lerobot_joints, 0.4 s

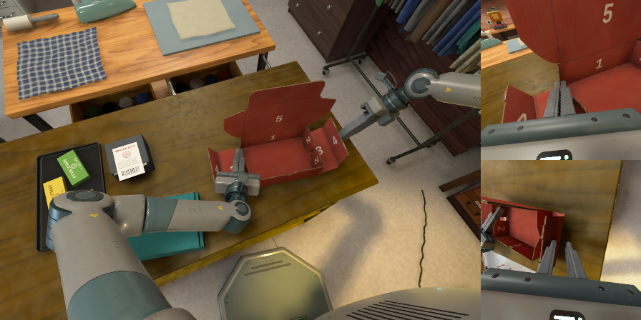R joints 65 57 -91 98 -79 52 -154, 545 -250 84, -3 51 -86, 6 -86 -51, 22. L joints 52 35 -116 112 -33 -73 111, 568 98 38, 88 -25 -40, -27 -96 0, 2. Torso joints 871. Base. Camera 214 212 781, 40 -14 -91, -21 -98 5
{"right_j1.pos": 64.7, "right_j2.pos": 56.8, "right_j3.pos": -91.4, "right_j4.pos": 98.4, "right_j5.pos": -78.9, "right_j6.pos": 52.3, "right_j7.pos": -153.5, "right_grip.pos": 17, "left_j1.pos": 52.2, "left_j2.pos": 34.6, "left_j3.pos": -115.6, "left_j4.pos": 111.7, "left_j5.pos": -33.4, "left_j6.pos": -72.9, "left_j7.pos": 110.5, "left_grip.pos": 2, "t1.pos": 870.6, "forward.pos": 0.0, "left.pos": 0.0, "turn_left.pos": 0.0}

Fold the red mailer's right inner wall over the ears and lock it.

{"right_j1.pos": 57.2, "right_j2.pos": 53.6, "right_j3.pos": -86.9, "right_j4.pos": 94.2, "right_j5.pos": -67.3, "right_j6.pos": 47.0, "right_j7.pos": -164.7, "right_grip.pos": 47, "left_j1.pos": 52.2, "left_j2.pos": 34.5, "left_j3.pos": -115.6, "left_j4.pos": 111.6, "left_j5.pos": -33.5, "left_j6.pos": -72.9, "left_j7.pos": 110.6, "left_grip.pos": 0, "t1.pos": 870.8, "forward.pos": 0.1, "left.pos": 0.0, "turn_left.pos": 0.0}
